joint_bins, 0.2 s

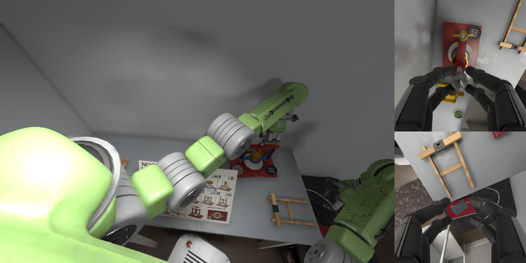R joints 21 -3 66 45 127 139 107, 512 -361 189, 0 0 -100, 100 -2 0, 31, tips 18 -24 147, 18 23 147, -18 23 147, -18 -23 146. L joints -24 54 36 5 39 -117 96, 644 -49 270, 0 0 -100, -84 -54 0, 16, tips 18 16 146, 18 -16 147, -18 -16 147, -18 16 147. Torso joints 805. Base. Head 28 50. Camera 103 34 847, 56 30 -77, 47 -88 0

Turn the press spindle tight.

128 128 128 128 128 128 128 62 128 128 128 128 128 128 128 128 128 128 128 128 128 133 130 115 124 136 210 32 128 128 128 128 128 128 128 128 128 128 128 128 128 128 128 128 128 128
